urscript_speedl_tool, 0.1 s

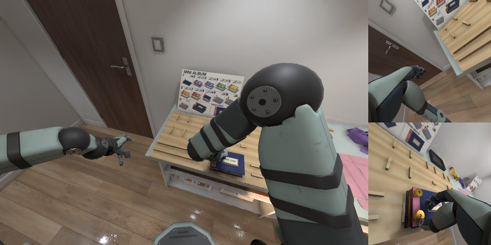R 149 531 289, 0 100 -1, 85 0 52, 32, tips 13 17 105, 20 62 105, 5 62 105, -8 34 56. L -269 499 307, -1 100 -1, 7 -1 -100, 81, tips 13 25 94, 18 -104 95, 4 -105 96, -11 -105 93. Base. Camera 616, 0 71 71, 100 0 0

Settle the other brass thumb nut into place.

speedl(in_tool([0.003, -0.007, 0.004, -0.01, -0.02, -0.26]), a=5) # right
rq_move(153) # right
set_thumb([0.000, 0.000, 0.000]) # right
set_index([0.000, 0.000, 0.000]) # right
set_middle([0.000, 0.000, 0.000]) # right
set_ring([0.000, 0.000, 0.000]) # right
speedl(in_tool([0.000, 0.000, 0.000, 0.00, 0.00, 0.00]), a=5) # left
rq_move(0) # left
set_thumb([0.000, 0.000, 0.000]) # left
set_index([0.000, 0.000, 0.000]) # left
set_middle([0.000, 0.000, 0.000]) # left
set_ring([0.000, 0.000, 0.000]) # left
set_base([0.000, 0.000, 0.00])
